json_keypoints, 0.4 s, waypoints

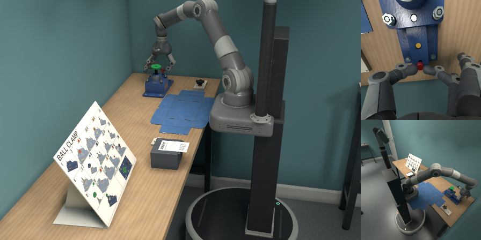R 545 -453 81, 0 0 -100, 99 -15 0, 10, tips 0 -19 158, 30 97 176, 0 14 160, -30 95 177. Base. Camera -110 1823 953, 21 -87 -45, -97 -23 -1
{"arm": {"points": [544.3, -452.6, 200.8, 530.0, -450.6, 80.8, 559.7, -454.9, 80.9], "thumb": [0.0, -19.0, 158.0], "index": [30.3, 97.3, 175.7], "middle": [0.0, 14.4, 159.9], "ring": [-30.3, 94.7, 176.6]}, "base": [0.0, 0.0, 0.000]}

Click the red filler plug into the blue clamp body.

{"arm": {"points": [543.9, -451.6, 191.1, 535.5, -450.4, 71.0, 555.3, -453.3, 71.2], "thumb": [0.0, -14.0, 155.1], "index": [30.3, 96.9, 175.9], "middle": [0.0, 6.4, 156.0], "ring": [-30.3, 94.6, 176.6]}, "base": [0.1, 0.0, 0.000]}
